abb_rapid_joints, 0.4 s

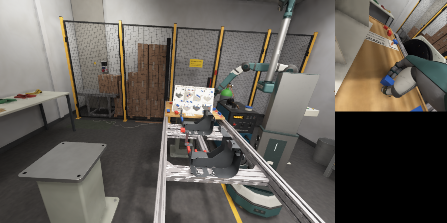R joints -74 81 66 -4 7, 226 664 32, -7 4 -100, 37 93 1, 34, tips 15 22 124, 21 72 126, 4 72 126. Torso joints 937. Base. Camera -1478 649 517, 91 26 -34, 29 -95 5
MoveAbsJ [-74.4,80.7,66.1,-4.5,7.5], vmax, fine, tool0;
g_MoveTo 34.4;
Set_thumb [15.2,22.3,124.3];
Set_index [20.9,71.7,125.9];
Set_middle [4.3,71.6,125.7];
Set_torso [936.8];
Set_base [0.0,0.0,0.0];

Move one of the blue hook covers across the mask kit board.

MoveAbsJ [-73.8,80.7,66.8,-5.7,15.3], vmax, fine, tool0;
g_MoveTo 34.3;
Set_thumb [15.1,22.5,124.3];
Set_index [21.3,72.0,125.4];
Set_middle [4.3,71.3,125.2];
Set_base [-0.1,0.0,0.0];
